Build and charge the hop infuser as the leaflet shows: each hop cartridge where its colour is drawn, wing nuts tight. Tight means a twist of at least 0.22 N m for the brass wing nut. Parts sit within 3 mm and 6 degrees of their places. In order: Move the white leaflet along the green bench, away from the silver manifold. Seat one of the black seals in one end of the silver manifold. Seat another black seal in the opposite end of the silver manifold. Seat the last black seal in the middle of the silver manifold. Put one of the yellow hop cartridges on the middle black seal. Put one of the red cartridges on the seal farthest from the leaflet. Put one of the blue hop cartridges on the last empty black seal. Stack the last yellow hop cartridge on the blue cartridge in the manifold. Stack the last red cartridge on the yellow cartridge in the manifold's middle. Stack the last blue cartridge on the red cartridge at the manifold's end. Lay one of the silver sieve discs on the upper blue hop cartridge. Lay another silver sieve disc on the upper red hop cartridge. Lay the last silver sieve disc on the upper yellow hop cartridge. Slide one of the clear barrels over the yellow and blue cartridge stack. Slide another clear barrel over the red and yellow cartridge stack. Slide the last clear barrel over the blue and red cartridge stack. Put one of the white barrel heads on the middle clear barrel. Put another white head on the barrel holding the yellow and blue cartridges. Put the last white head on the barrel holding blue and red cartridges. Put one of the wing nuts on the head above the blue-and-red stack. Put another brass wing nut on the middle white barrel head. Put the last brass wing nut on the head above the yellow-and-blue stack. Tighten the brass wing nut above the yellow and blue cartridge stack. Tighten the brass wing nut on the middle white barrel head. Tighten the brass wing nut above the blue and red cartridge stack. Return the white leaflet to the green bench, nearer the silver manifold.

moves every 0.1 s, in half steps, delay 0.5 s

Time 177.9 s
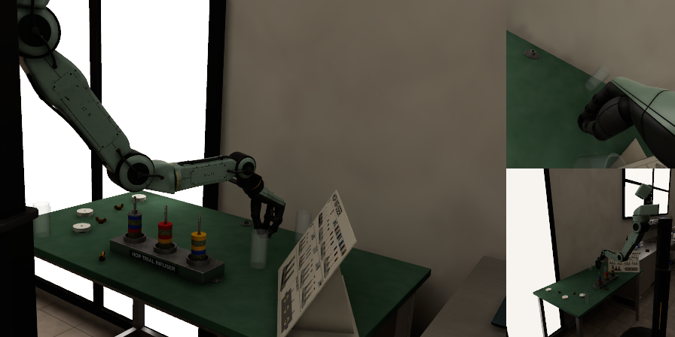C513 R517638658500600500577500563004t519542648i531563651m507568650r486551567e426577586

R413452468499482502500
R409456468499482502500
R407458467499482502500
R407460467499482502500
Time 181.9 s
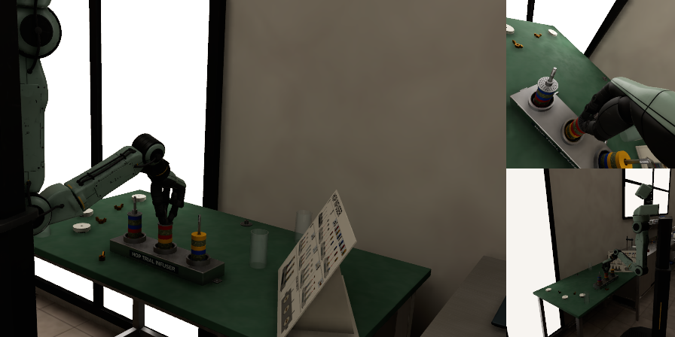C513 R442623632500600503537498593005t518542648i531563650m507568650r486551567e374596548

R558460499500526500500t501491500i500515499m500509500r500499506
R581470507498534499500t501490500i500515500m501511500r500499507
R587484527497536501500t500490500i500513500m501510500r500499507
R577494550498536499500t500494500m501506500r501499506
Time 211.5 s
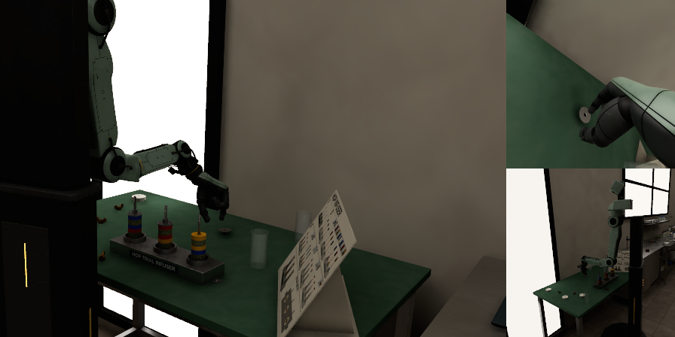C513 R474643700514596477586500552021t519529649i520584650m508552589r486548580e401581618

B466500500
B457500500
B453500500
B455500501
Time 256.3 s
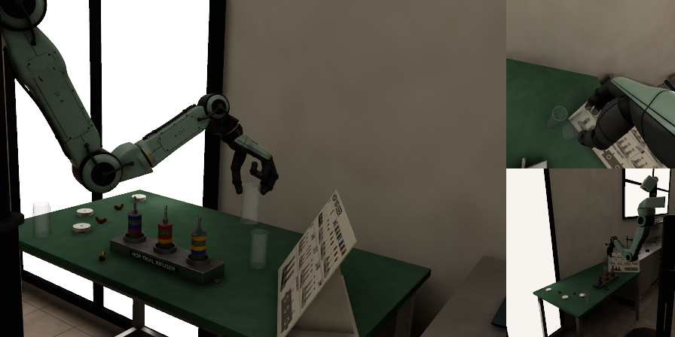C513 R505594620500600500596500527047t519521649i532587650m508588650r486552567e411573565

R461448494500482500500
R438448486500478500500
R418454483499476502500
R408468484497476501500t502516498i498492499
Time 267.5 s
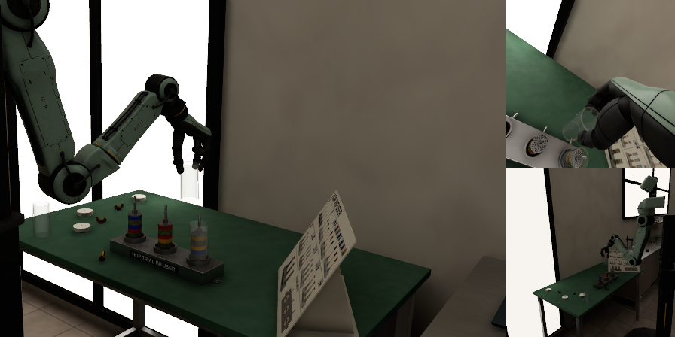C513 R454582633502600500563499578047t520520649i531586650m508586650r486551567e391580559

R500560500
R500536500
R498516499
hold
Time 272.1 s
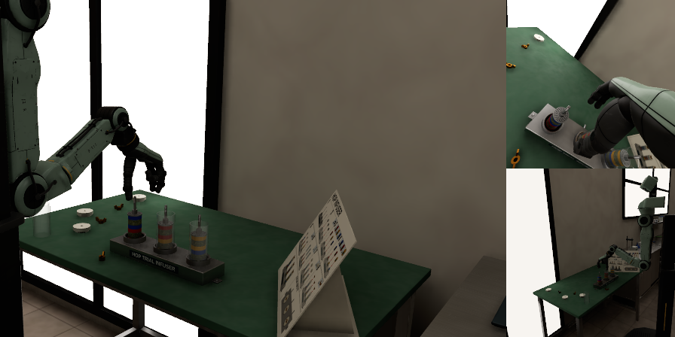C513 R421606641503600501556498583086t520503649i531608650m508608649r486548579e375582540

R404504538501492503500
R404506538498492503500
R404508538498494503500
R404508538501494503500
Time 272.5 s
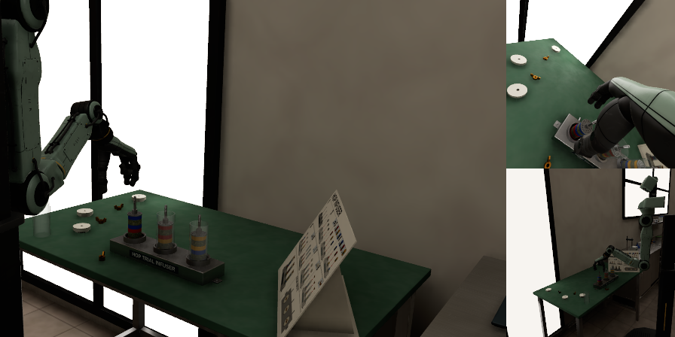C513 R400604649503600501551498586086t520503649i531608650m508608649r486548579e376582542

R404512538501494503500
R407514538501492503500
R407518538501492503500
R408524536501494503500
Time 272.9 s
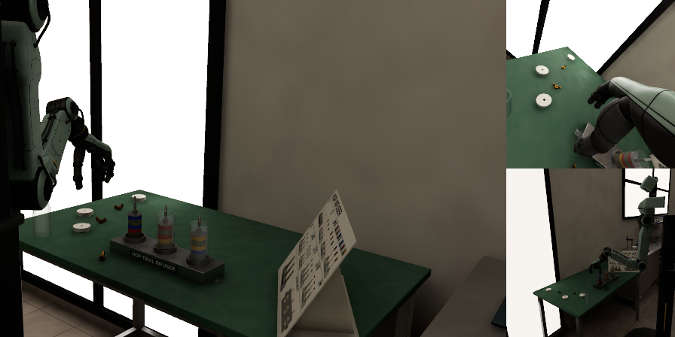C513 R378605658502600500547499588086t520503649i531608650m508608649r486548579e375582549

R409532534501494503500
R414538535501494503500
R431548530501494503500
R451556521502494501500
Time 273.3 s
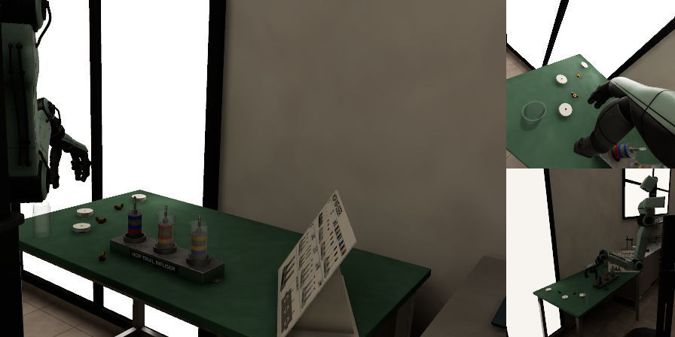C513 R357608667501600500543499590086t520503649i531608650m508608649r486548579e371581559

R476548508
R494532501
R503516499
hold
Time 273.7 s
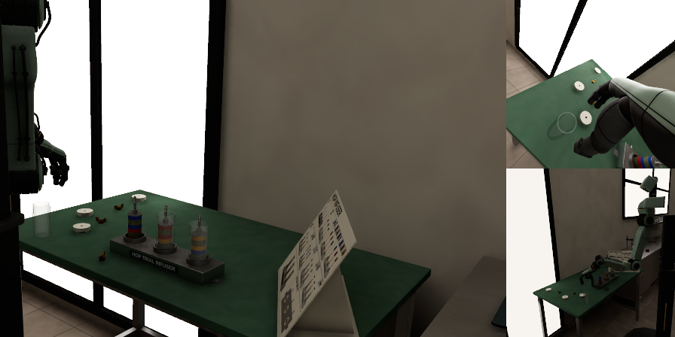C513 R337616674500600500539500592086t520503649i531608650m508608649r486548579e364579567

hold
hold
hold
R500516500499500502500t500504500i500497500m500496500
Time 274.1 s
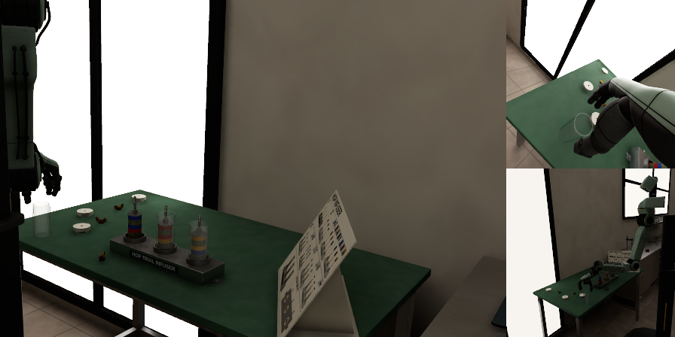C513 R332625676501600500537500593086t520503649i531608650m508608649r486548579e362578569

R501530498t500508500i500494500m500493500
R503538499t500511500i500491500m500490500
R502536501500498500500t500511500i500490500m500489500
R500528500t500511500i500489500m500489500
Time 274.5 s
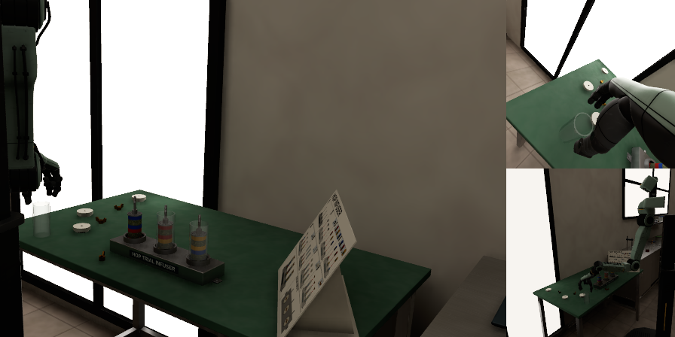C513 R333625676500600501537499593086t520503649i531608650m508608649r486548579e362578569

R500516500t500510500i500489500m500489500
Rt500509500i500489500m500489500
Rt500508500i500494500m500496500
Rt500499500i500499500m501500500
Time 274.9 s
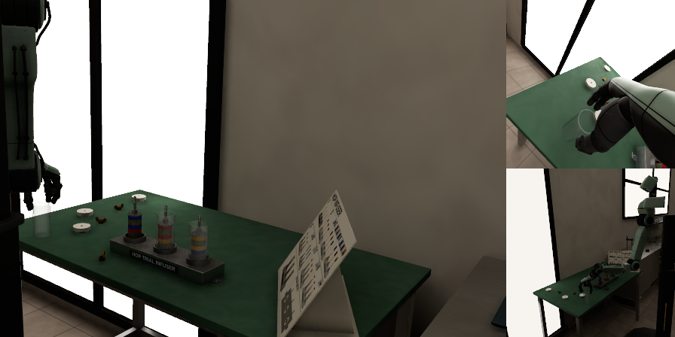C513 R333632676500600500537500593069t520512649i531601650m508600649r486548579e363578569

Rt500505499i499498499m500498499r500500499
Rt500511498i499494499m500494498r500500496
Rt501515497i499493498m500493498
R500492500i499493499r500500496
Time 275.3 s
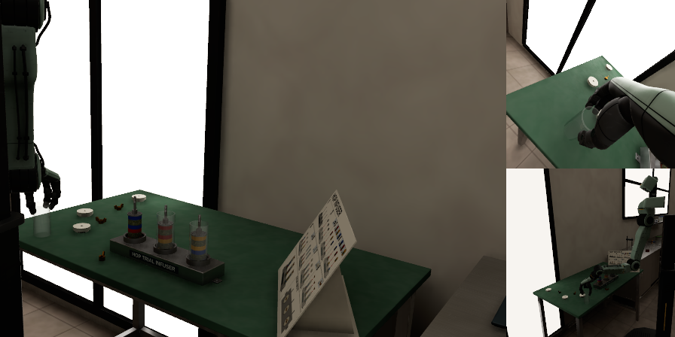C513 R333634676500600500536500593049t520521649i531589650m508589650r486548579e363578569

R501480498t501516497i499491498m500491498r500500497
R500464500t501515498i499491499r500500497
R500452500r500501497
R500450500r500501497
R500456500
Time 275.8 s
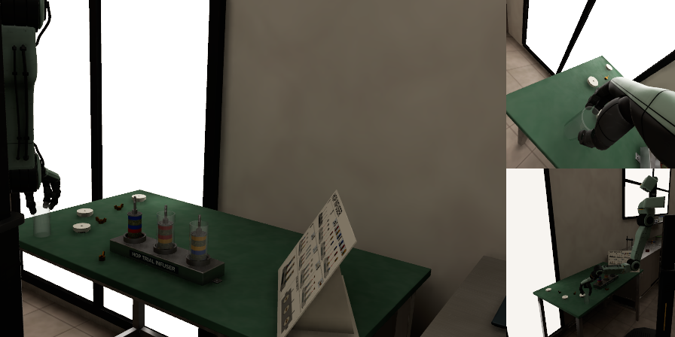C513 R333634676500600500536500593047t520522648i531588650m508589650r486548576e363578569

R500474500t501516497r500501497
hold
hold
R503488499r500502498
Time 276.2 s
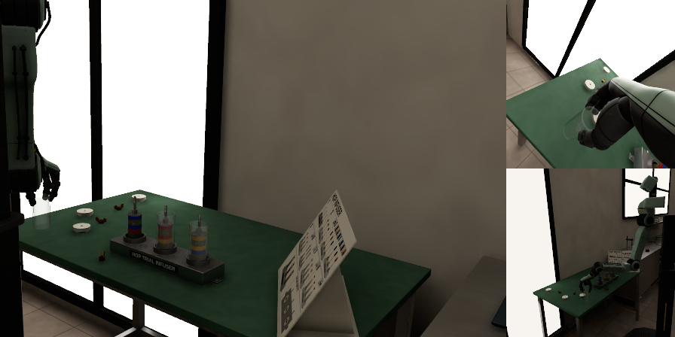C513 R333625676500600500536500593047t520521649i531587650m508588650r486549571e363578569

R511472498
R533456490
R554444482
R572438477
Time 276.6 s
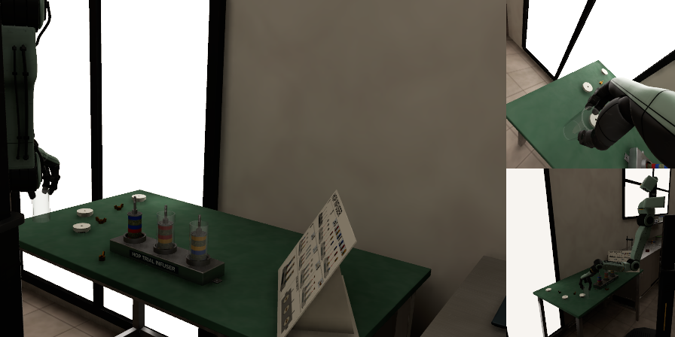C513 R333622676500600500536500593047t520522648i531587650m508588650r486550569e363578569

R583440475
R588444473
R591448473
R592452471
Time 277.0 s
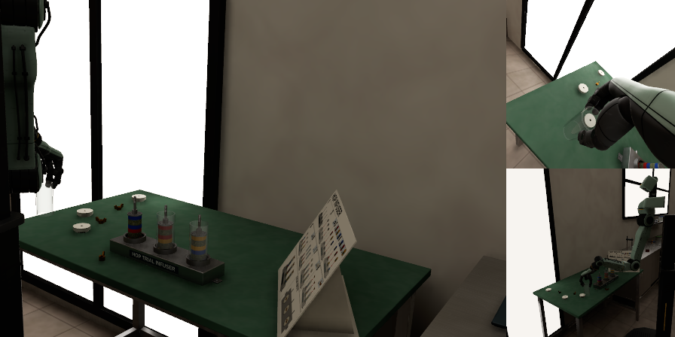C513 R338614675500600500536500593047t520522648i531587650m508588650r486552567e364578569

R595454471
R597456472498502499500
R597458472
R598460470
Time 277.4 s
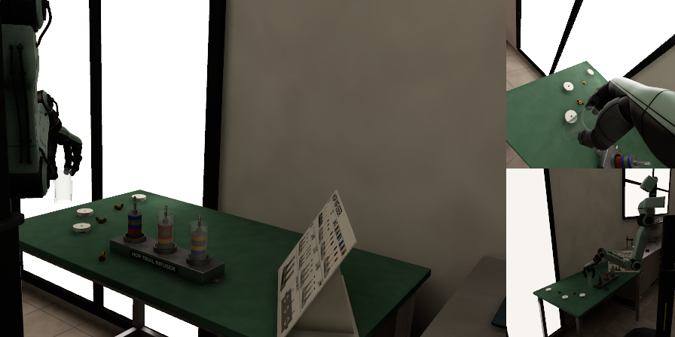C513 R359600668499600500536500593047t520522648i531587650m508588650r486552567e370580563

R598464470
R598468470
R599470471
R597480472
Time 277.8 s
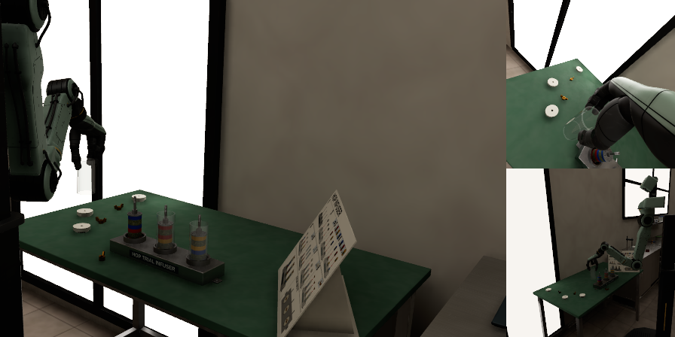C513 R380590662499600500537500593047t520522648i531587650m508588650r486552567e375581561

R586494474
R559514483
R531534492
R512558496
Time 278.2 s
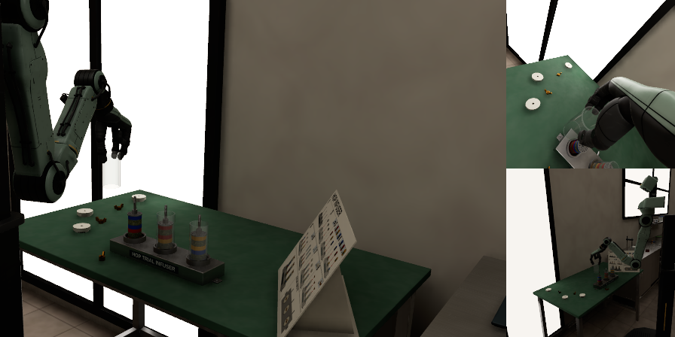C513 R399583656499600500536500593047t520522648i531587650m508588650r486552567e379581561

R501570498
R498558499
R498538499
R500520500
